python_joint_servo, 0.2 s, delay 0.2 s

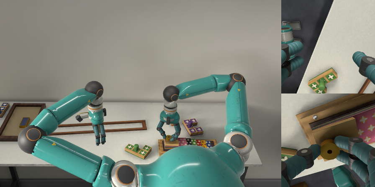R joints 136 63 -81 124 -68 85 35, 389 -85 76, -6 0 -100, -58 -81 3, 18, tips 0 -18 145, 12 17 146, -12 18 146. L joints 151 91 -92 121 -61 95 62, 416 243 156, 0 0 -100, 100 1 0, 69, tips 0 43 145, 12 -42 147, -12 -42 146. Torso joints 293. Base. Camera -578 433 1063, 77 -30 -57, -35 -94 2
right.servo_j([2.366, 1.108, -1.410, 2.162, -1.186, 1.492, 0.606])
right.gripper.move(0.018)
right.move_thumb(0.000, -0.018, 0.145)
right.move_index(0.012, 0.017, 0.146)
right.move_middle(-0.012, 0.018, 0.146)
left.servo_j([2.643, 1.592, -1.608, 2.119, -1.072, 1.660, 1.083])
left.gripper.move(0.069)
left.move_thumb(0.000, 0.043, 0.145)
left.move_index(0.012, -0.042, 0.147)
left.move_middle(-0.012, -0.042, 0.146)
torso.move(0.293)
base.move(0.000, 0.000, 0.000)

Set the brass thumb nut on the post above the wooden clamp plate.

right.servo_j([2.429, 1.162, -1.489, 2.207, -1.186, 1.398, 1.459])
right.gripper.move(0.003)
right.move_thumb(0.000, -0.003, 0.139)
right.move_index(0.012, 0.005, 0.142)
right.move_middle(-0.012, 0.006, 0.142)
left.servo_j([2.644, 1.591, -1.607, 2.119, -1.071, 1.661, 1.084])
